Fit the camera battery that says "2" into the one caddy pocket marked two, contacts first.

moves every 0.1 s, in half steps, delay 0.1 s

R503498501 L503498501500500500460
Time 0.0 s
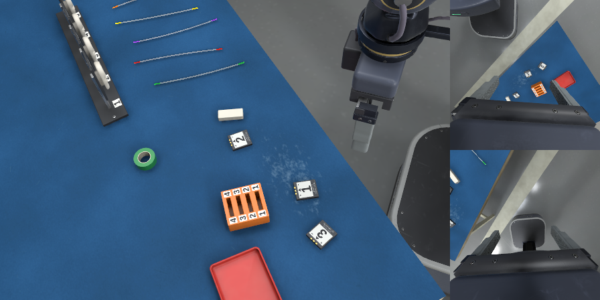C559 R542642438500600500538500592110e613568468 L532633346500600500462500408110e607562329

L492504509500498500460
L476514518499494503460
L459526530497490505500
L444538541499484509500
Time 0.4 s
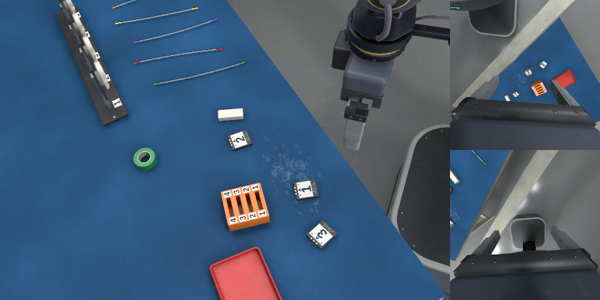C559 R542642439500600500538500592110e613568468 L528635349499600499465499407110e604562329

L433550547499476511500
L428558550498472513500
L428564550499470515460
L430566550499468517500
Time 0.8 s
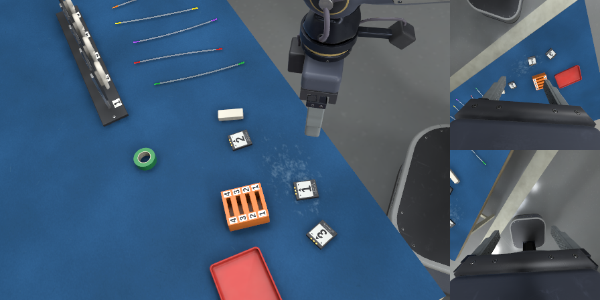C559 R542642439500600500538500592110e613568468 L515645358493600497479496402080e589564333

L432570549500468519500
L435572546502468518500
L437576545502466518500
L440578542502468518500
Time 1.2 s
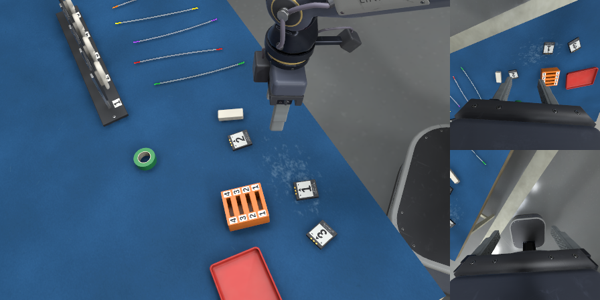C559 R542642439500600500538500592110e614568468 L498663369481598494508495400055e573569340

L450578535504472518500
L457582530505474515500
L471568520504482511500
L485550511502490508500
